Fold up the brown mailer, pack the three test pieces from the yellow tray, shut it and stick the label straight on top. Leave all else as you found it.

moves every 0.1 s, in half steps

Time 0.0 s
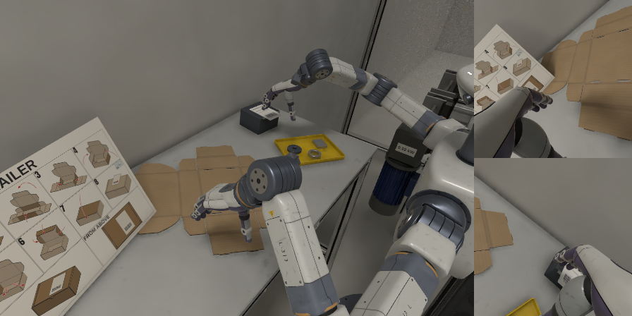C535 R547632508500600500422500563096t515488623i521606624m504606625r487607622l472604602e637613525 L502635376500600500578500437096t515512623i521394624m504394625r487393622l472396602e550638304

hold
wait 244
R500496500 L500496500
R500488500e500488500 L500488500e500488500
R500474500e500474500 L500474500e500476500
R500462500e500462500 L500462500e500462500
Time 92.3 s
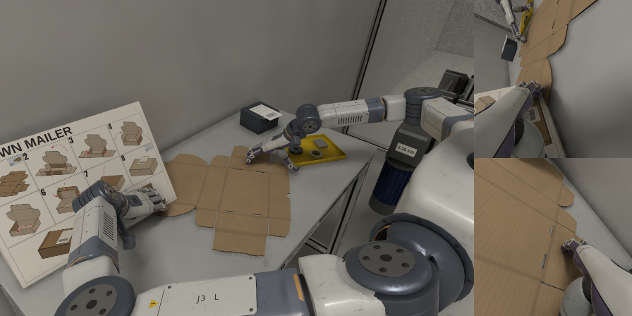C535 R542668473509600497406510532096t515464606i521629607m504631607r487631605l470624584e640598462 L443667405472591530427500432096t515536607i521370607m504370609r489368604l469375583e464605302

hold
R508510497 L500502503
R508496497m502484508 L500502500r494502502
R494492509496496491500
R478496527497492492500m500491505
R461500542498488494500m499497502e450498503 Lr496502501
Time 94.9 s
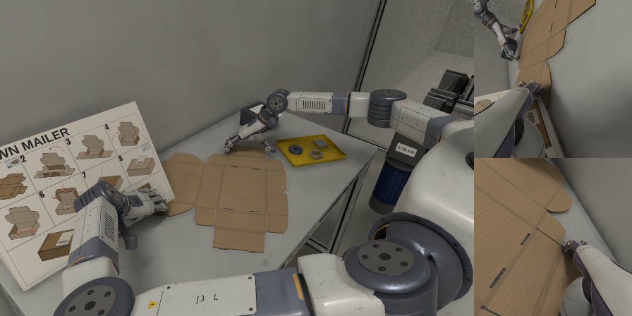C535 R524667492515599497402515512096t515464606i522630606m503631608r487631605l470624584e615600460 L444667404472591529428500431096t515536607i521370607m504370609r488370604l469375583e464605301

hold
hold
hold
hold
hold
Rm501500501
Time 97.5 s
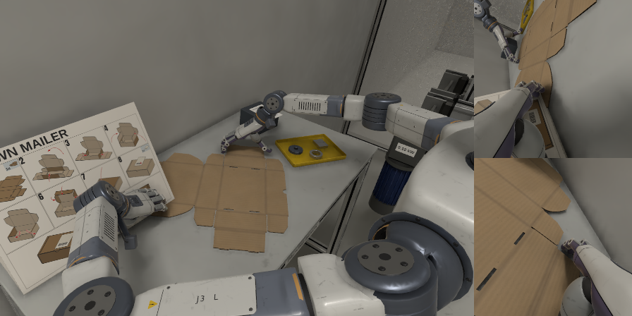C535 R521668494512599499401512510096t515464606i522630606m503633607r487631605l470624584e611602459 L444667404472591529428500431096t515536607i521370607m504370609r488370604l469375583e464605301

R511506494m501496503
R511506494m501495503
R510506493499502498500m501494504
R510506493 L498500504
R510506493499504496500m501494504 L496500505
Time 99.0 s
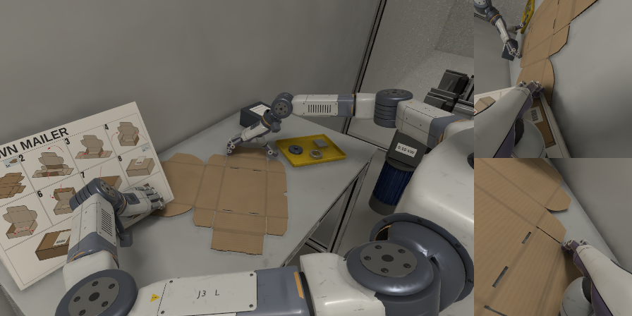C535 R526668489512599498402512517096t515464606i520629607m504631608r487631605l470624584e619600461 L441667406472591530427500432096t516536606i521370607m505370609r492368603l469375583e464605305

R511512494 L486502511t498500500
R510512493499502496500m502492504 L484502512r493504503
R510510493499502496500 L484504512
R510510493m503489505 L482504513t495500500r491505504
R510510493498502497500m503487506 L481504514t493500500r489505504
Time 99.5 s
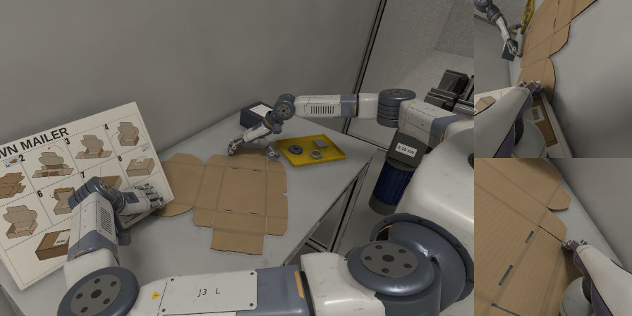C535 R528668488512599498403512519096t515464606i521630607m503636606r487631605l470624584e621600462 L441667407472591530426500432096t520537606i521370607m506370608r494367602l469375583e464605306

Rm503486506 Lm497500500r488505505
Rm504484507 Lt490499500m496500500r487506505
R506510498499498496500i501498502m504482508 Lt490499500m495500500r486506505
Rm504480508 Lt489499500r485507506
Rm504479508 Lt487499500m495501500r485507506
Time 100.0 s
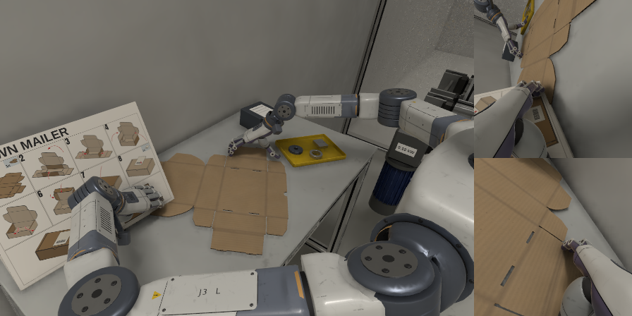C535 R528668487512599498403512520096t515464606i521630607m503637605r487631605l470624584e622600462 L441667407473591530426500433096t520537606i521370607m506369608r494367603l469375583e464605306

Rm504478508 Lt486498500m495501500r484508506
Rm505477508 Lt486498500m495501500r483509506
R507512500m505476509 Lt485498500r483509506
Rm505475509 Lt485498500m498500500r483510506
Rm505474509 Lm499500500r482510506
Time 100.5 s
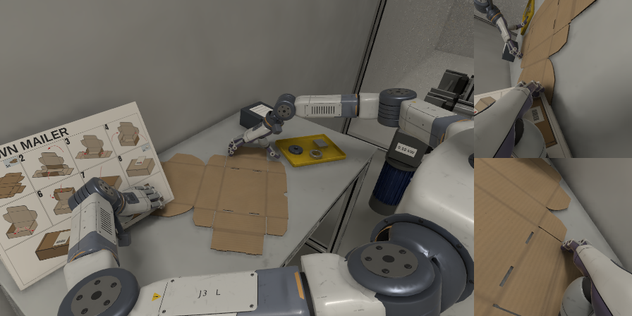C535 R528668487512599498403512520096t515464606i521629608m503636606r487631605l470624584e622600462 L441667407473591530426500433096t518537605i521370607m504370608r492368602l469375583e465605306

Rm505473509 Lt485497501m500500501r482510507
Rm504472509 Lm499500500r481511507
Ri500499500m504472509 Lt484497501m499500500
R510514497m504471509 L478504517r480512507
R512514493498500497500i500500499 L474504519r480513508
R516516491498502497500i500501500m505471509 L473504520m499500500
R516516491i500501500m505470510 L471504522r479514508
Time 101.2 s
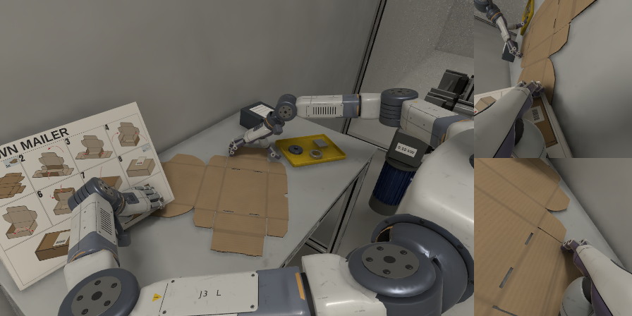C535 R528667486511599498403511521096t515464606i521629607m503635606r487631605l470624584e622600462 L441667406473591531426500433096t518537606i521370607m506369608r494367602l469375583e465605306

R517518492498500494500m505469510 L471506525t483497501
R517518492498500494500 L469506526r477515509
R518518491496502495500m505467511 L468506527m497500500r476515509
R518518491 L466508528t481496501
R518520491m506465511 L465508529m495501501r475516509
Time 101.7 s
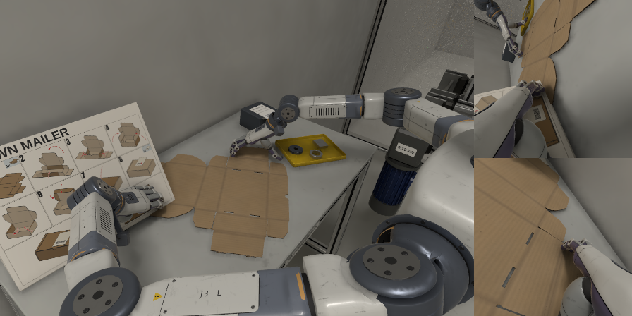C535 R530667485511599498403511524096t515464606i521630607m503639605r487631605l470624584e624599462 L441667406473591531425500433096t521537605i521370607m508369608r496368602l469375583e465605306

R518522491498500494500m506463512 L465510529t480496501
R520524493498502494500m505467511 L463510531r475516510
R510526490m503488504 L471514522r484515507
R505528496m501493502 Lm501499500r485514507
Rm501497502
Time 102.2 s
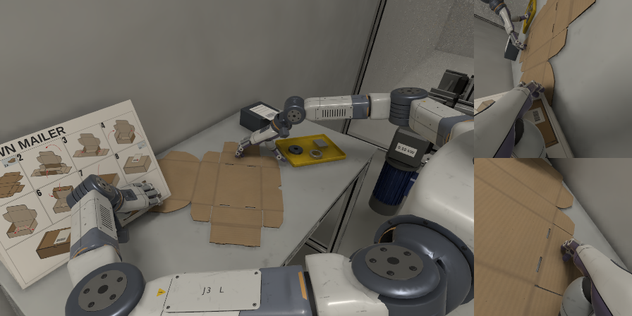C535 R533667483510600499404510525096t515464606i521630607m507613613r487631605l470624584e628599462 L440666409472591532426501432096t517537606i521370607m503370609r483370605l469375583e465606309

Rm501500501 Lr486514507
Rm501503501 L470514517
Rm500506500 Lt484496501r487514507
Rm500509500
Rm499511499 Lr488513507
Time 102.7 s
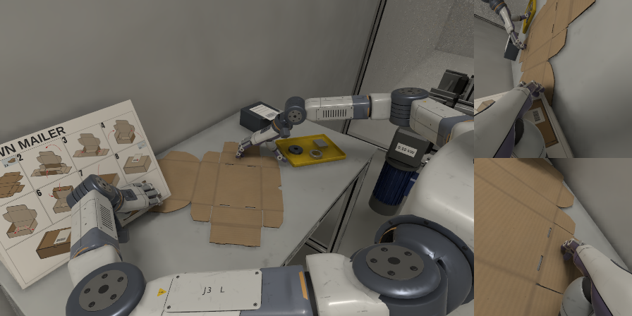C535 R533667483510599499404510525096t515464606i521630607m506616612r487631605l470624584e629599462 L440666409472591531426501432096t517537606i521370607m504369609r483370605l469375583e465606309

R494522502m499513498 L477514512
R492518503m498515497 L485514506r489513507
Rm498515497 L493514500t485496501
R494514505m498511498 L499512496r491513507
Rm498507499 L504508492r493513507
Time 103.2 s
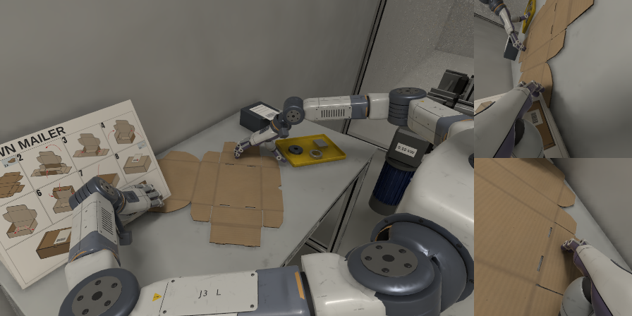C535 R533668483511599498404511524096t515464606i521630607m505637607r487631605l470624584e629599462 L441666407472591531427501432096t507535606i521370607m504369609r477371606l467375584e465606306

Rm499501500 L509508488t494498502r496512506
L507508490t499499502r498509505
Rm499497501 Lt506501501r500504502
Rm499495502 Lt510503499r501501501
Ri499501499m499494502 Lt510503498r502499500
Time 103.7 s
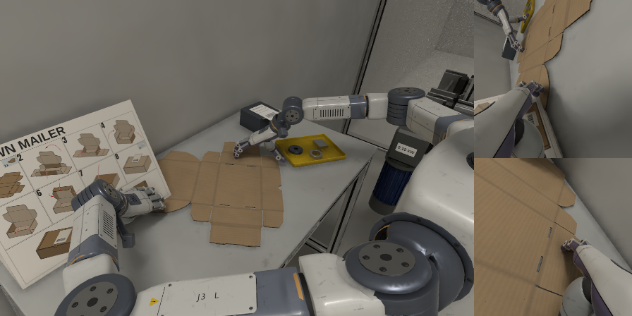C535 R532668483512599498404512524096t515464606i521629607m504637605r487631605l470624584e628599462 L442667405472591529428500431096t510535608i521370607m504369609r478378610l467375584e464605303

Rm499493503 Lr502498499
Rm499493504 Lr504496498
Rm499492504 Lr505494496
Rm500492504 L500502503r504493496
Rm500492504 L498502504r505495496
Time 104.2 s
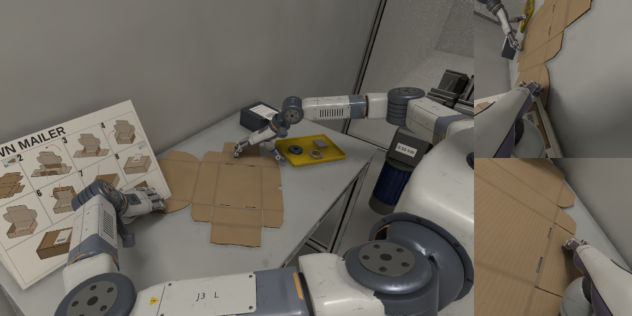C535 R532668483511599498404512524096t515464606i521630606m503632606r487631605l470624584e628599462 L442667406472591529428500431096t515536606i521370607m504369609r485371606l469375583e464605303

Lr503497498
Rm501494505
hold
hold
Ri501499501
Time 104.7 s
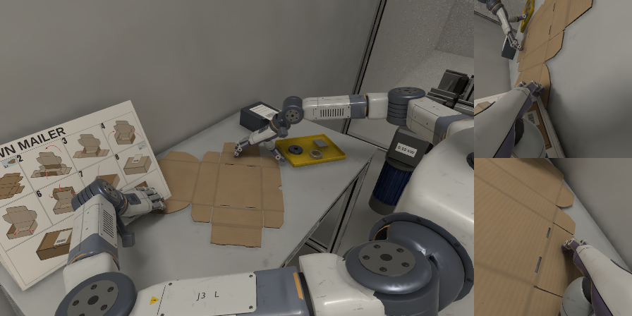C535 R532667483511599498404511524096t515464606i521630606m504630608r487631605l470624584e628599462 L442667406472591529428500431096t515536606i521370607m504369609r487369605l469375583e464605304

hold
hold
hold
hold
hold
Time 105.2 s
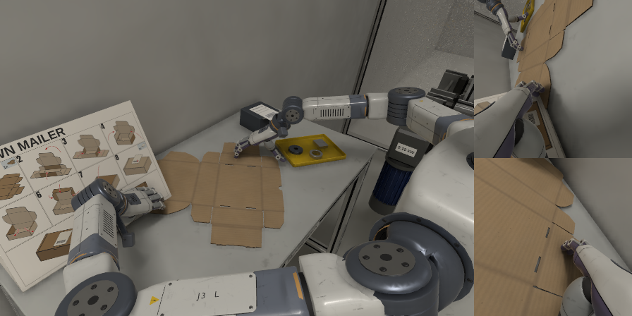C535 R532667483511599498404511524096t515464606i521629607m504630608r487631605l470624584e628599462 L442667406472591529428500431096t515536606i521370607m504369609r487369605l469375583e464605304

hold
hold
hold
hold
hold
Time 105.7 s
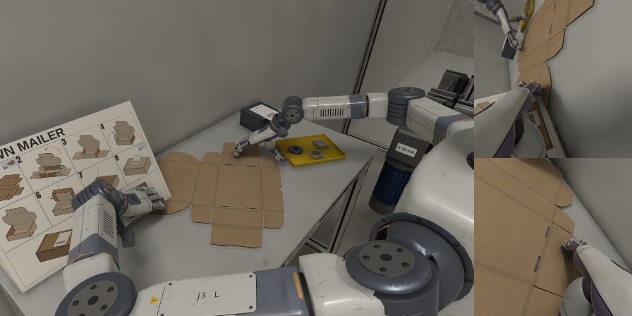C535 R532667483511599498404511524096t515464606i521629607m504630608r487631605l470624584e628599462 L442667406472591529428500431096t515536606i521370607m504369609r487369605l469375583e464605304

Rm500497503
hold
hold
hold
hold
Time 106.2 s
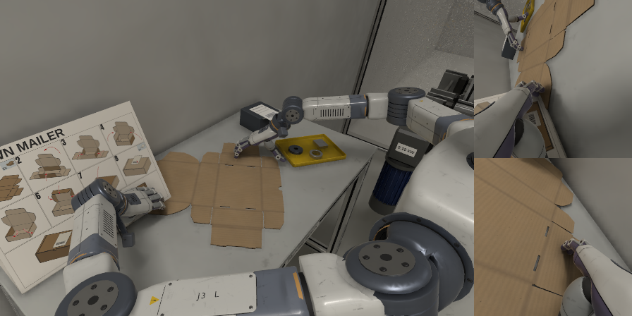C535 R532667483511599498404511524096t515464606i521629607m504632608r487631605l470624584e628599462 L442667406472591529428500431096t515536606i521370607m504369609r487369605l469375583e464605304

hold
Rm500495503
hold
hold
hold
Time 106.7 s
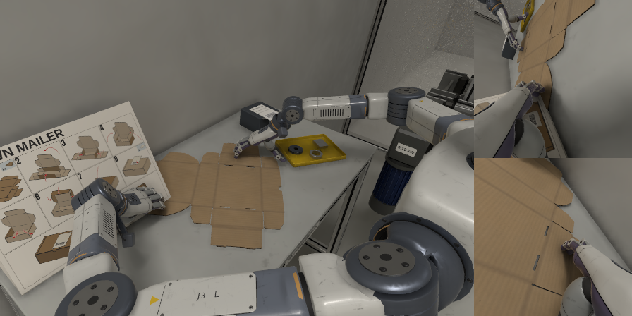C535 R532667483511599498404511524096t515464606i521629607m504631608r487631605l470624584e628599462 L442667406472591529428500431096t515536606i521370607m504369609r487369605l469375583e464605304

hold
Rm499495503
hold
hold
hold
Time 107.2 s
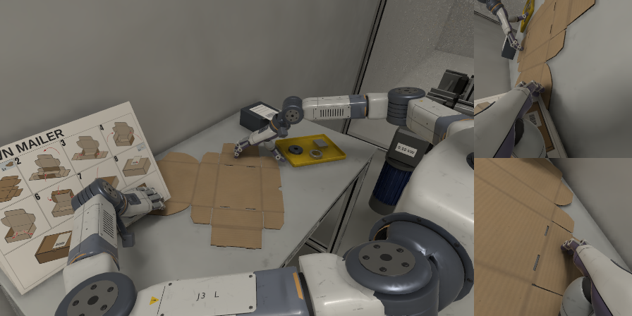C535 R532667483511599498404511524096t515464606i521629607m504631608r487631605l470624584e628599462 L442667406472591529428500431096t515536606i521370607m504369609r487369605l469375583e464605304

hold
hold
hold
hold
hold
hold
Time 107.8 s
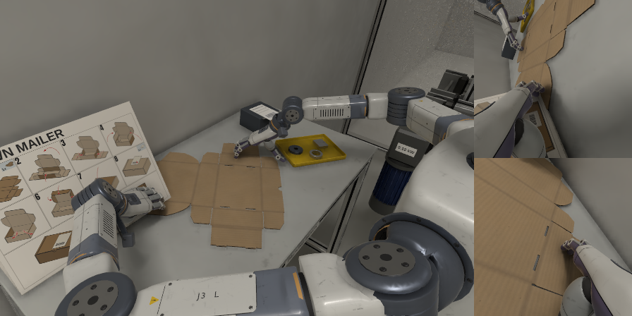C535 R532667483511599498404511524096t515464606i521629607m504631608r487631605l470624584e628599462 L442667406472591529428500431096t515536606i521370607m504369609r487369605l469375583e464605304

hold
hold
hold
hold
hold
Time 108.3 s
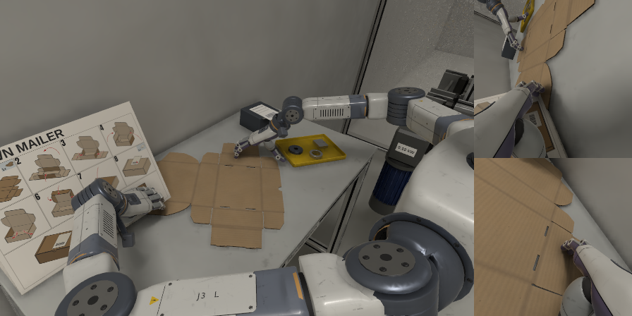C535 R532667483511599498404511524096t515464606i521629607m504631608r487631605l470624584e628599462 L442667406472591529428500431096t515536606i521370607m504369609r487369605l469375583e464605304

hold
Rm500495504
L501500502
L511494504493496500500
L524488505486492501500e493470508
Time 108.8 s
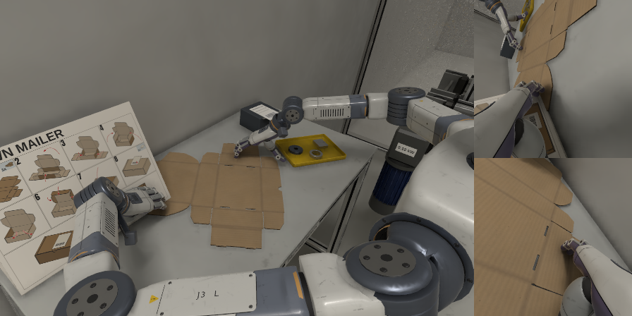C535 R532667483511599498404511524096t515464606i521629607m504630608r487631605l470624584e629599462 L444666406471592526429497430096t515536606i521370607m504369609r487369605l469375583e464604304

L530484507481490502500
L532484506480490500500
L525492506484492499500
Rm499495503 L515504504490496500500
L506512501
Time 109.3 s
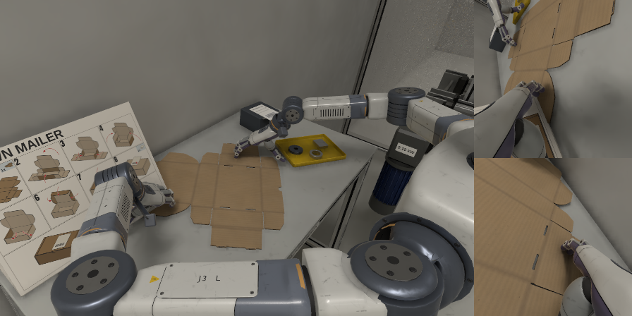C535 R532667483511599498404511524096t515464606i521629607m504631608r487631605l470624584e628599462 L450665406469594512434488426096t515536606i521370607m504369609r487369605l469375583e463598307

L501512502
L498510501
Rm500495503 L498508501
L498508501
L498510501
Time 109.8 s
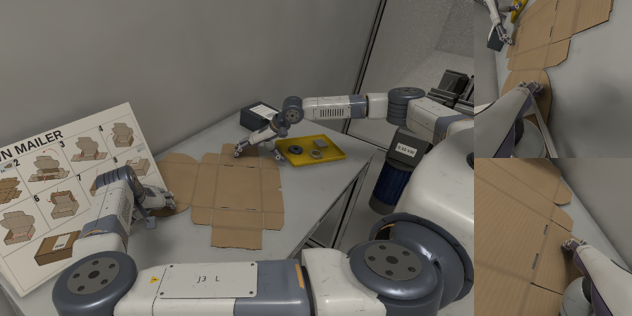C535 R532667483511599498404511524096t515464606i521629607m503630608r487631605l470624584e628599462 L450667406469594512434488426096t515536606i521370607m504369609r487369605l469375583e463599307

Rm501495503 L500510503
L500510503
L500512503i501500501
L498514501
hold
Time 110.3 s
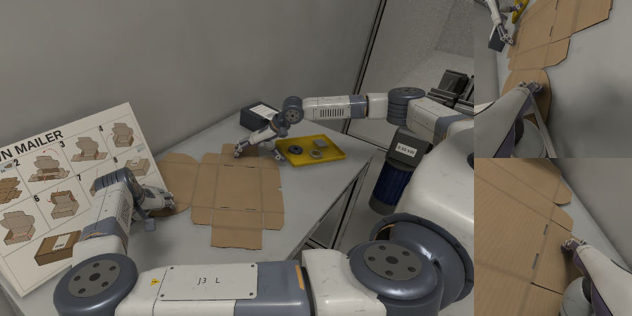C535 R532667483511599498404511525096t515464606i521629607m503630608r487631605l470624584e628599462 L449667406470594514434490426096t515536606i520368606m504369608r487369605l469375583e463600307

Li502502502
L501510502i502503502m500501500
hold
Li503503502
Rm502495504 Li503503502
hold
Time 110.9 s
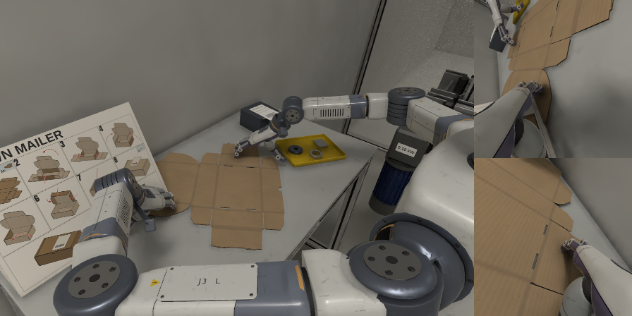C535 R532667483511599498404511525096t515464606i521629607m504631608r487631605l470624584e628599462 L450667406470595514434490426096t515536606i520369606m504370608r487369605l469375583e463600307

Li503504503
Li504504503
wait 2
L500514500494500505500
Rm501495503 L502516499492500506500i504504504
L505518496490500507500i504505504
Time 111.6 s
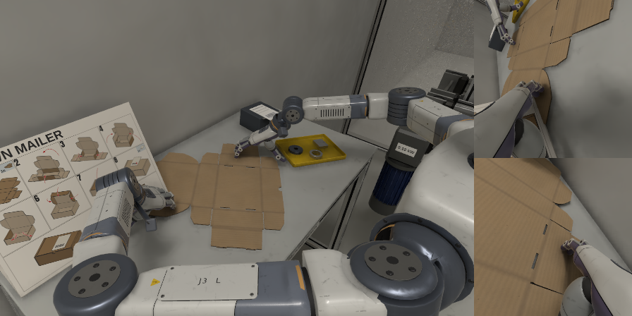C535 R532667483511599498404511525096t515464606i521629607m504631608r487631605l470624584e628599462 L450667406469594513434489426096t515536606i520369606m504370608r487369605l469375583e463600307

L506520498488500507500
L506522498486500508500
L506526498i506506504m501500500
R502514499 L505526496488502507500i507506505
hold
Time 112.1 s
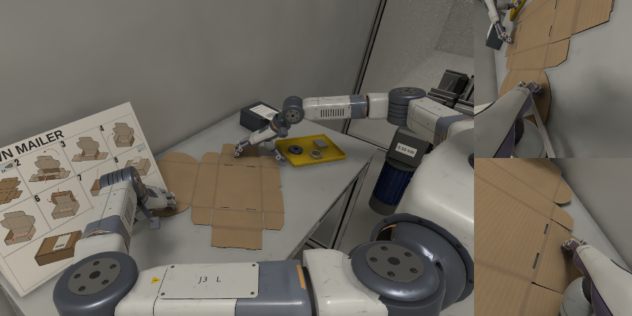C535 R532667483511599498404511525096t515464606i521629607m504631608r487631605l470624584e628599462 L450667406468594511435487425096t515536606i518370606m503370608r487369605l469375583e463599308

Rm502494503 Li509506505
Lm502500500
Li510506505
hold
Li511507505
hold
Rm502494504 Li512507505
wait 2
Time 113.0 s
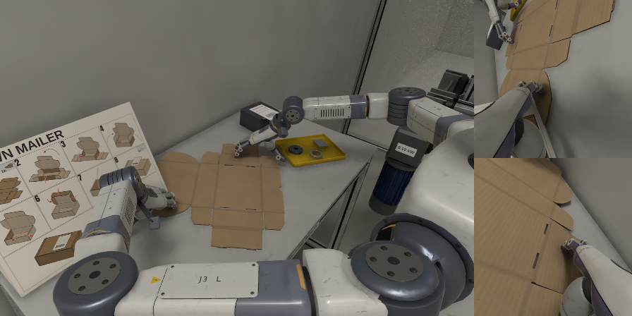C535 R532667483511599498404511525096t515464606i521629607m504631608r487631605l470624584e628599462 L450667406468594511435487425096t515536606i519370606m505369608r487369605l469375583e463599308

Li512507506
Lm499500501
Rm502493504 Li513508506
Li513508505m499500500
R502518499
R502520496
R508520487498502494500 L506526491488506507500i513508505
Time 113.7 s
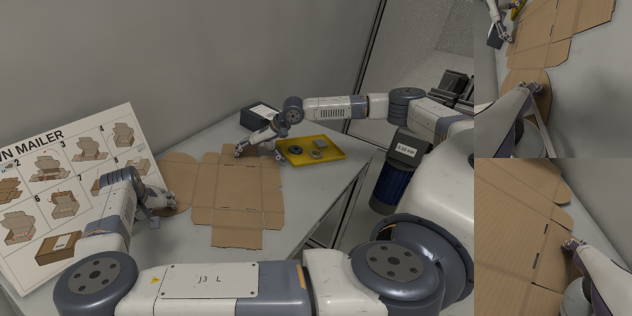C535 R532667483510599498404510525096t515464606i521629607m504631608r487631605l470624584e629599462 L450667406468594511435487425096t515536606i520370607m504369608r487369605l469375583e463599308

R515520476e508494501 L506526485488508507500
R520518470497504492500 L507524480488510507500i513509505
R520518467m504492505 L506522478
R517518467496502491500 L506520478490508507500i513510506
R516518468496502491500m504491505 L504520479490510507500
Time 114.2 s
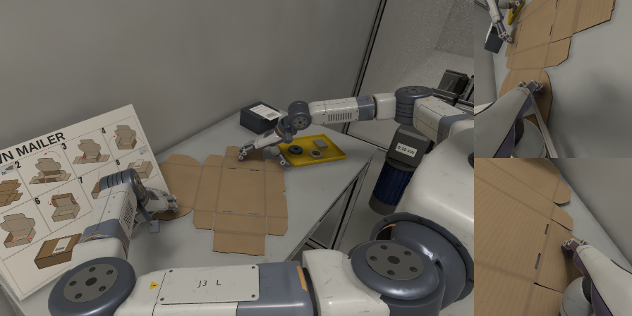C535 R536668477510600498405510529096t515464606i521630607m503632607r487631605l470624584e633598462 L452667403468594512433486427096t515536606i523369606m504369608r487369605l469375583e463599305

R516516468496502491500 L504520479
R517516467496502491500 L503522478489510506500i510511507
R517516467496502491500m505491506 L503522478i509511507
R517516467497504492500 L502522479489508506500
R517518467i499500500 L502522479489508506500i508511507
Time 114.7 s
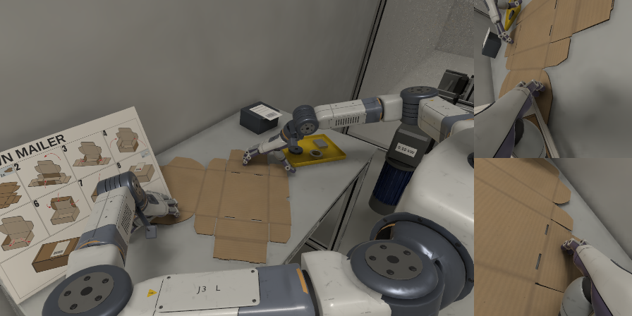C535 R539668470509600498406509533096t515464606i521630607m504631608r487631605l470624584e637598462 L452666399468594513430486430096t515536606i524369606m504369608r487369605l469375583e463599301

R517518467496502491500m504490506 L502522479490510507500
R517518467496502491500 L503522478492510506500i507512508
R515516466496502491500e501496502 L503522478e499490496
R515518466494502492500 L500522477490508507500i507512508e499494496
R516518465494502492500i501500500m503489506 L500522477490508507500i507512507e499496496
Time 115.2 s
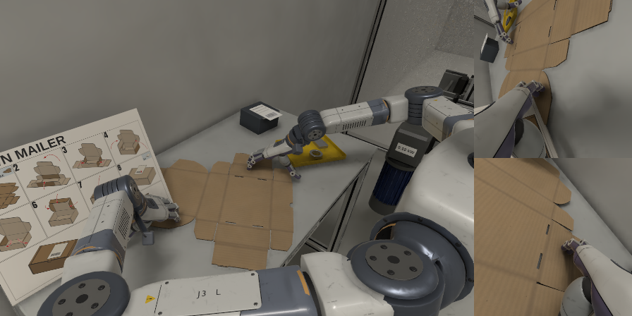C535 R542668463509600497407509536096t515464606i521630607m505632608r487631605l470624584e641597462 L453666396468594514427486433096t515536606i522369607m504369608r487369605l469375583e463598298

R516518465496504491500 L500522477491508504500
R514516469 L500522480491508504500
R510516477 L498522484i508512507
Rm502488506 L499522488490506507500
Rm502488505
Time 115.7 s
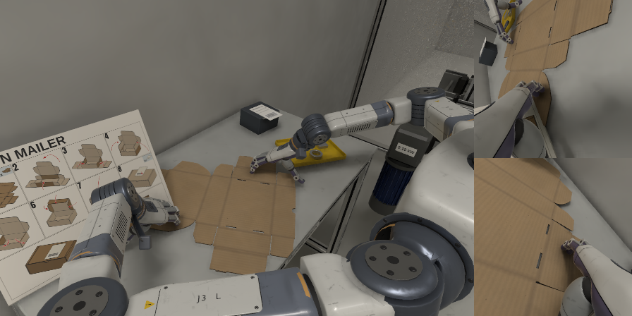C535 R544668459509600497408509538096t515464606i521630607m505631608r487631605l470624584e642598462 L453666394469594515426486435096t515536606i521370607m504369608r487369605l469375583e463598296

hold
hold
R504500495m501489506 L498512491
R504484495 L498504491
R503470498 L498496494
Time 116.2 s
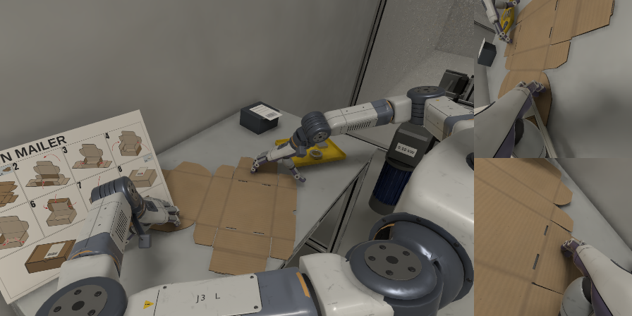C535 R545666458511599496408512538096t515464606i521630607m506622613r487631605l470624584e642597462 L453666393469594514425485435096t515536606i524372608m504369608r487369605l469375583e463597296

R500462500m500497502 L496492495
R500472500m499506497 L498494497
R499488498m498509496 Li503504503
Rm498508496 Li501501501
R498500501m499505497 Li500499499
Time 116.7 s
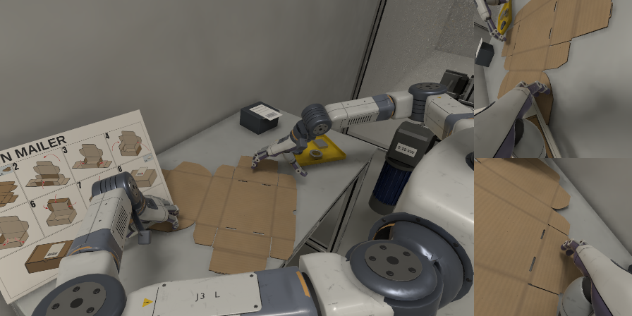C535 R545661458513599495408514537096t515464606i521630607m504629609r487631605l470624584e642595462 L453664393468594512425482436096t515536606i528378613m504369608r487369605l469375583e463596296

Li499497498
Rm500501499 Li498496497
Li497495497
Rt500502502i499497503m500492503r500498501 Li497495497
Rt500508508i496490510m500461507r500476509l500495506 L500502500i495496498
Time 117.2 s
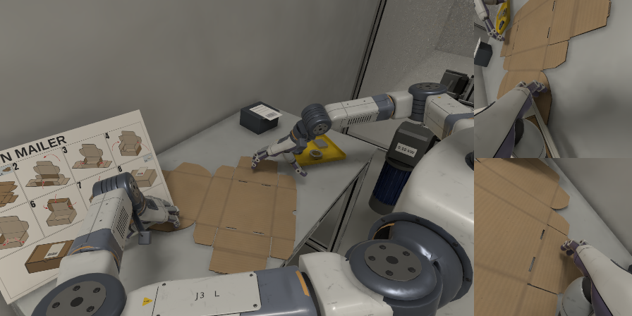C535 R545661458513599495408514537096t515465608i521628609m504625610r487629606l470624585e642594462 L453665393467594511425481437096t515536606i525372608m504369608r487369605l469375583e463596296

Rt501515512i495483513m501428490r500433502l504459521
Rt498520513i495479512m502428467r502420476l508425506 Li497499499
Rt500516509i497485508m502455461r503440453l508425470
Rt501510505l504458457
Rt501504502
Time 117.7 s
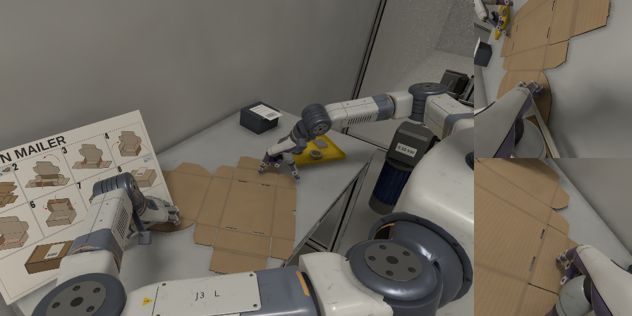C535 R545661458513599495408514537074t516487623i515606623m506544576r490541569l478539566e642594462 L453665393467594511425481437096t515536606i521370607m504369608r487369605l469375583e463596296

Rl501499493
Rm500500499r500500498l501500496
Rl501500498
Rr500500499
Rl500500499
R494502505t500510501i500486502 L500502500507500500500
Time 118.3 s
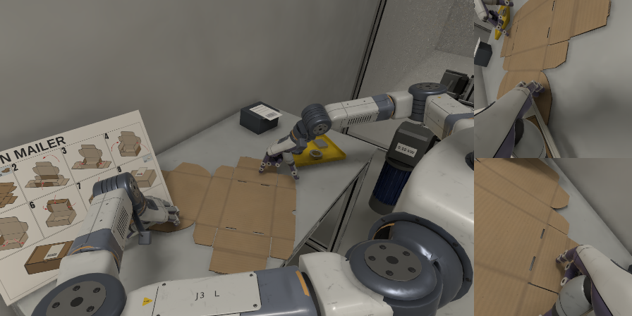C535 R545661458513599495408514537072t515488623i515606623m506544574r490540566l479539561e642594462 L453665393467594511425481437096t515536606i521370607m504369608r487369605l469375583e463596296

R479502518499496498500t500512501i500482498l500500499 L494510502525498496500
R465502529499494498500t500513501i500484496 L490516503539496495500
R455502534499492498500t500510496i501487484e458494504 L484514505536496495500
R455502534499492498500t500511490i501489485 L484508509523498498500
R456502538500492500500t500512483i500497492 L487504512
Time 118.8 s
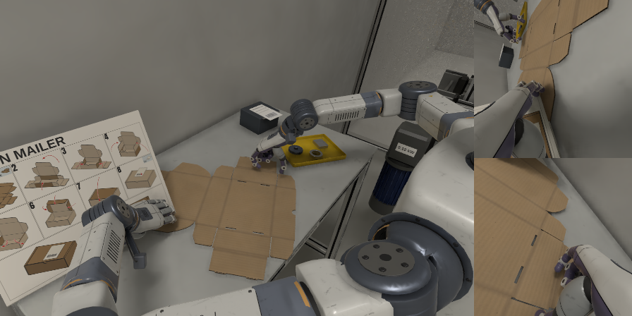C535 R537661464514599495407515533039t516507621i516579611m506544574r490540566l478539560e634594463 L450667394469589532426499432096t515536606i521370607m504369608r487369605l469375583e465601289

R457504540500492500500t500508487i500498496 L492502513503500500500
R458504537502492499500t500504492i500499499 L494500509
R457504535500492497500t499502501i500496499 L497500502
R457502535499492498500t500500499i500499500
R457502535500492500500t500501499
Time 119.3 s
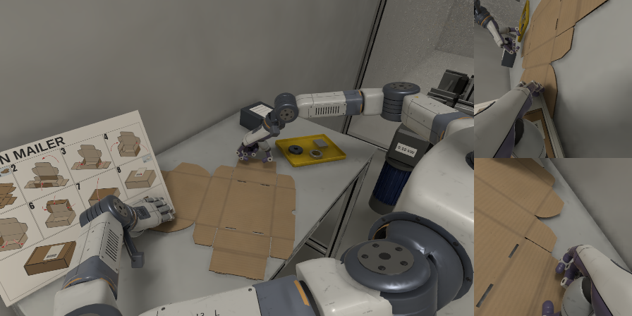C535 R526662474516599495405517526029t515516609i516576608m506544574r490540566l478539560e622596462 L449667396469589533426500432096t515536606i521370607m504369608r487369605l469375583e465602290

R458504537500492500500
R459504536500492500500
R461502532500492500500e447504490
R468500524502494499500e457498490
R482500513
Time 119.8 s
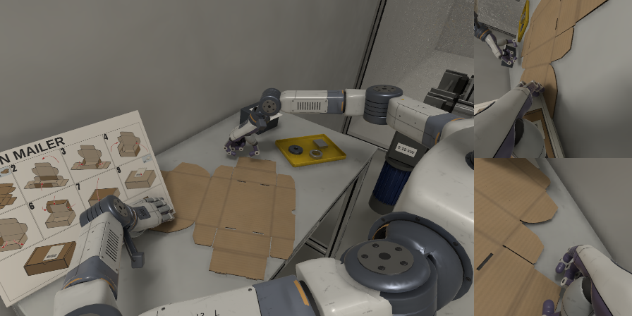C535 R516663482517598496403518519029t516517607i516576608m506544574r490540566l478539560e610597460 L449667396469589533426500432096t515536606i521370607m504369608r487369605l469375583e465602290

hold
R501500502
hold
hold
hold
hold
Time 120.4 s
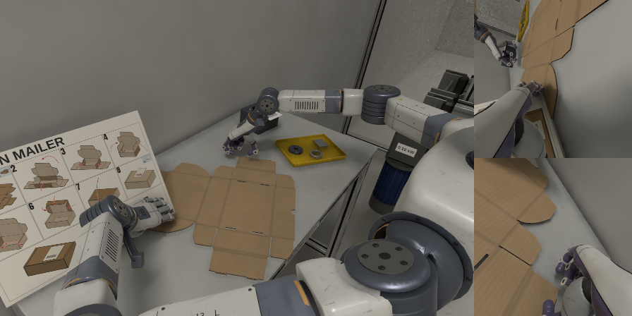C535 R516663483517598497403518519029t516517607i516576608m506544574r490540566l478539560e609597460 L449667396469589533426500432096t515536606i521370607m504369608r487369605l469375583e465602290

hold
hold
hold
hold
hold
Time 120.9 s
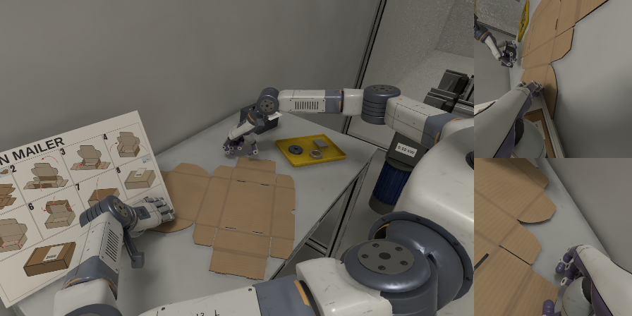C535 R516663483517598497403518519029t516517607i516576608m506544574r490540566l478539560e609597460 L449667396469589533426500432096t515536606i521370607m504369608r487369605l469375583e465602290

hold
hold
hold
hold
L500500497
